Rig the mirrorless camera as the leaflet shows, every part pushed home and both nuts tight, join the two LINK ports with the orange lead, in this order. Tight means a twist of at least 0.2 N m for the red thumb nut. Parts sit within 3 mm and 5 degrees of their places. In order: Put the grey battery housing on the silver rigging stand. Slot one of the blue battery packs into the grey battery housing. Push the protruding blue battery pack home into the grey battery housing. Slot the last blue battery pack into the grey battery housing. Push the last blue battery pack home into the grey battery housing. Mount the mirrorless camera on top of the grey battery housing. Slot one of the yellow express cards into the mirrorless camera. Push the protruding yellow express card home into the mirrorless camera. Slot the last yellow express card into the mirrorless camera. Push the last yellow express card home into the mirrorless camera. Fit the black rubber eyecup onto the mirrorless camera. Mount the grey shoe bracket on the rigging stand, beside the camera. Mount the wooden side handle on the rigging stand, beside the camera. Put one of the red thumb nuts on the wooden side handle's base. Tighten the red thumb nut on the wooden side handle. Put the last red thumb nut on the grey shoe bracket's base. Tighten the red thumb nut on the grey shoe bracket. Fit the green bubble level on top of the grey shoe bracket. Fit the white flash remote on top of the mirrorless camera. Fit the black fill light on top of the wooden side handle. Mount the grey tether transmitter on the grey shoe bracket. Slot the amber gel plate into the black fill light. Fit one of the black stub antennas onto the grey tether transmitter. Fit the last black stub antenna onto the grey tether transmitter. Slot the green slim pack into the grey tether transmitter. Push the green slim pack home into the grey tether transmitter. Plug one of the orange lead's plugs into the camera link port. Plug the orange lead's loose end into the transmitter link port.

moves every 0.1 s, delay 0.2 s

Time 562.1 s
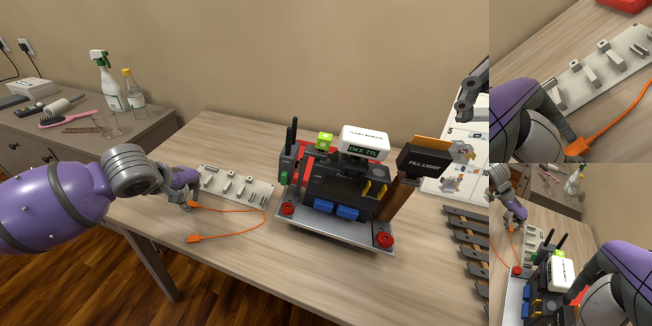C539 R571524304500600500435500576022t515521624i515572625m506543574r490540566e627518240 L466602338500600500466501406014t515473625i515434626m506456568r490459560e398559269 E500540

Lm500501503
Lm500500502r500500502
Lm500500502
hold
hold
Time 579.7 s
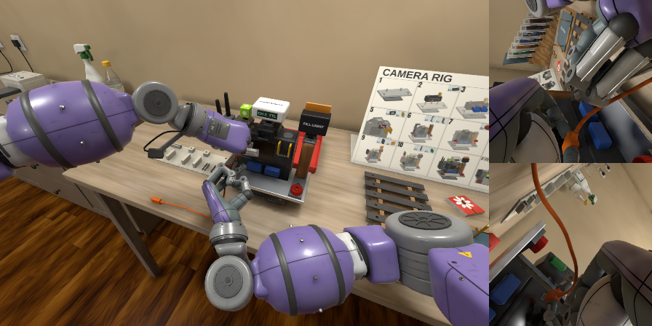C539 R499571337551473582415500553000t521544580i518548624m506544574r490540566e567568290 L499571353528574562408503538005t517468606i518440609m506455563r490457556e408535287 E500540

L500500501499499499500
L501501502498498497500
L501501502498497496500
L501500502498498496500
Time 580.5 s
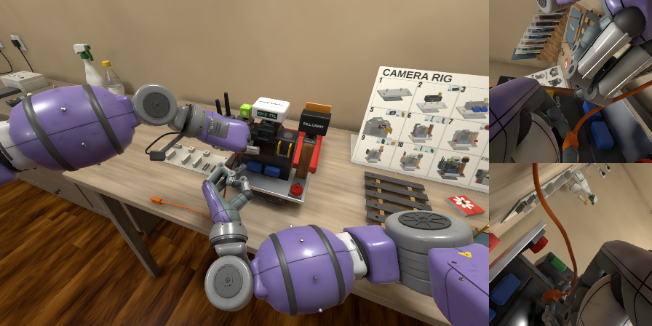C539 R499571337551473582415500553000t521544580i518548624m506544574r490540566e567568290 L500571354530574560407509535005t517467606i518440609m506455563r490456556e409537287 E500540

R497499503 L501502501
R494499506 L501502501
R490498509
R489498510 L501500502
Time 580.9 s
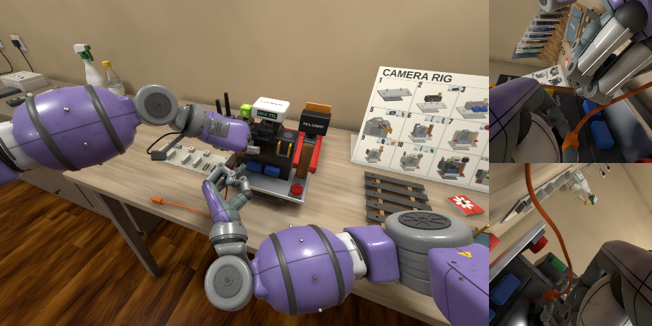C539 R499571337551473582415500553000t521544580i518548624m506544574r490540566e566568291 L500571354530574560407510535005t517467606i518440609m506455563r490456556e409537287 E500540

R494499512 L501500502
R499500512
R503501510 L501501502
R503501507i499501500
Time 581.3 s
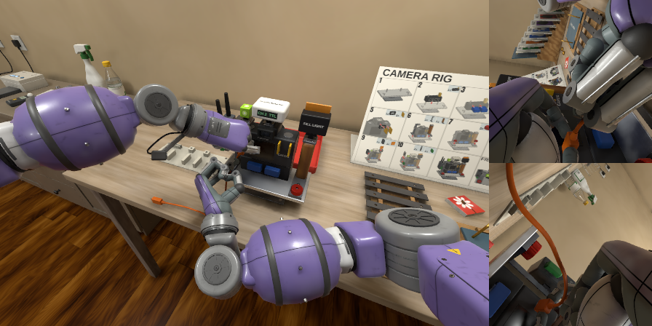C539 R495570342551473582415500553000t521544580i518547624m506544574r490540566e564568291 L500571354530574560407510535005t517467606i518440609m506455563r490456556e409537287 E500540

R503500507498500500500 L501500503499500500500
R504500508497500501500i499502501 L502499503498500501500
R504499509497500501500i499503501 L502498504497500502500
R505497509497500501500 L502498504497500502500
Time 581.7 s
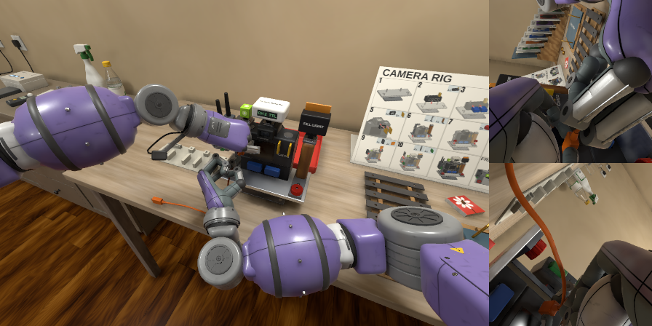C539 R496570344551474582415501553000t521544580i518545623m506544574r490540566e565567292 L500571355530575559407510535005t517467606i518440608m506455563r490456556e410537288 E500540

R505497509497500501500i499505502e505493504 L501498504497500501500
R506498510498500501500i498507502 L501498504497500501500
hold
Ri499506502
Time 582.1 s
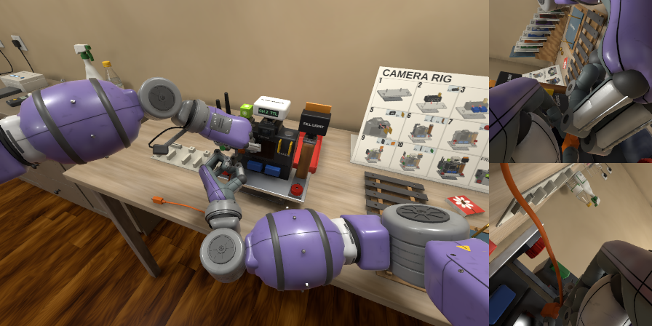C539 R496569346550478584414501552000t521544580i518543623m506544574r490540566e566565293 L500570355528578556407509534005t517467606i518440609m506455563r490456556e412536290 E500540

Ri498510503
Ri498511503
hold
R505501507i498512504
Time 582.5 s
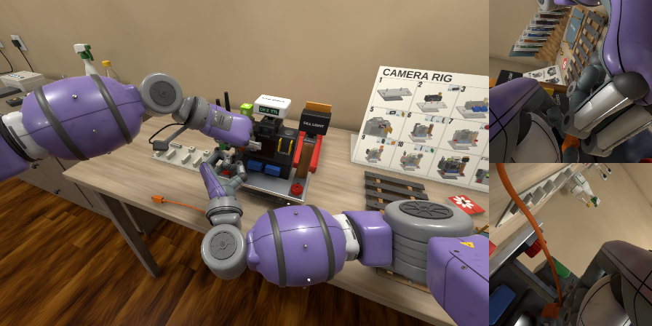C539 R497569347550479584414501551000t521543581i518543623m506544574r490540566e566565293 L500570355528578555407509534005t517468606i518440609m506455563r490456556e412535290 E500540

R506501509 L501500503
R506501510500502500500i498512504
R507501511i498511503 L501501503t501490495
Ri497513504 L501501503
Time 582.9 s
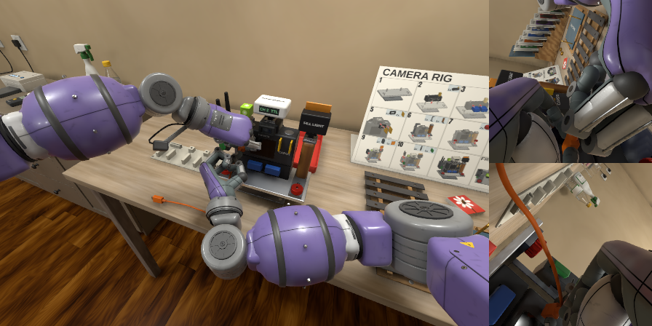C539 R497569347550479584414501551000t521543581i518544623m506544574r490540566e566565293 L501570356528578555407509534005t517468606i518440609m506455563r490456556e412535290 E500540

L501501503500500500500
R507501509i497513504
Ri497514504
L501501503500500500500
